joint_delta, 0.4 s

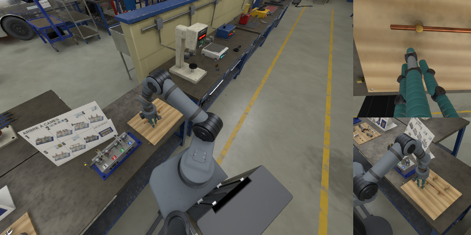R joints 52 -73 59 92 -8 33 -54, 539 24 33, 0 0 -100, 92 -40 0, 28. Torso joints 834. Base. Camera 2 131 847, 49 -30 -81, -52 -85 0

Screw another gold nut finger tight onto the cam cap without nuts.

R498504529490511478502472 B500500500
